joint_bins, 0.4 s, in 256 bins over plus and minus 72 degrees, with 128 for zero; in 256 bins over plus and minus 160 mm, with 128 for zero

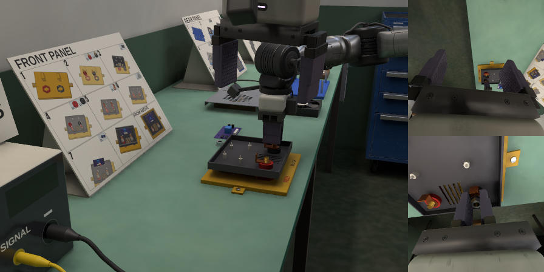R joints 67 59 -72 108 -102 91 62, 491 -325 68, 0 1 -100, -27 -96 -1, 16. L joints 105 29 -87 90 104 -97 123, 547 114 294, 1 -5 -100, 87 -49 4, 94. Torso joints 238. Camera 585 619 410, 6 -94 -34, -100 -7 0

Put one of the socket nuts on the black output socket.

127 128 128 128 128 127 128 27 128 128 128 128 128 128 128 255 128
